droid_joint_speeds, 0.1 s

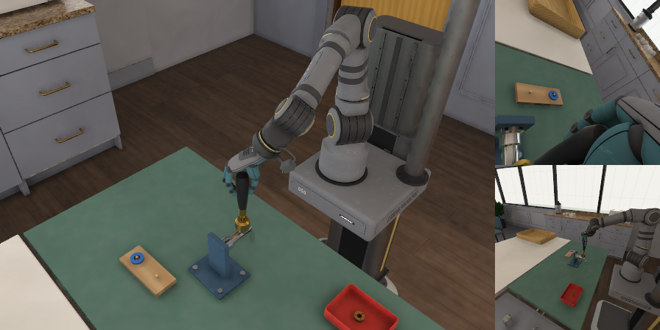R joints 123 8 137 116 -44 59 81, 444 -11 224, -1 1 -100, 67 -74 -2, 20, tips 13 21 105, 20 55 106, 5 53 106. Torso joints 503. Base. Camera 943 517 899, -54 -55 -64, -72 70 0

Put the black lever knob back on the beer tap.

[-0.47, -1.22, -0.95, -0.96, 1.15, 0.98, 0.92, 0.94, 0.000, 0.000, 0.000, 0.000, 0.000, 0.000, 0.000, 0.000, 0.000, -0.006, 0.000, 0.000, 0.00]
